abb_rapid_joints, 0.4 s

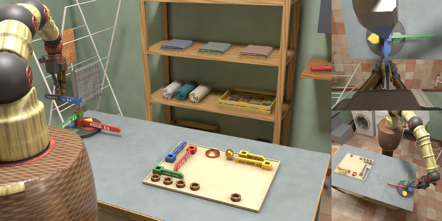R joints -17 66 16 35 0 63 122, 819 250 981, 0 0 -100, -97 25 0, 9. Torso joints 402. Base. Camera -784 -541 1619, 90 17 -39, 17 -99 -4
MoveAbsJ [-17.5,66.0,15.6,35.3,0.1,62.8,122.0], vmax, fine, tool0;
g_MoveTo 8.7;
Set_torso [402.4];
Set_base [0.0,0.0,0.0];

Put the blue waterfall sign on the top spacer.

MoveAbsJ [-17.5,69.1,15.6,34.0,0.0,61.0,122.1], vmax, fine, tool0;
g_MoveTo 0.0;
Set_base [-0.1,0.0,0.0];
